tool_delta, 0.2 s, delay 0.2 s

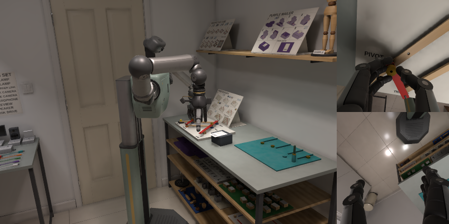R 133 426 1280, 0 100 -1, 20 1 98, 126, tips 0 -75 145, 23 74 147, 0 74 147, -23 74 147. L 185 729 2357, 1 100 -1, 51 -1 -86, 18, tips 0 16 144, 23 -10 144, 0 -20 147, -23 -7 143. Base. Camera 800, -1 27 96, 100 5 0

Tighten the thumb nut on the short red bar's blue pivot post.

R501500500500500500500 L495499500500500514486t500492497i500499501m500510497r500496502 B500500500
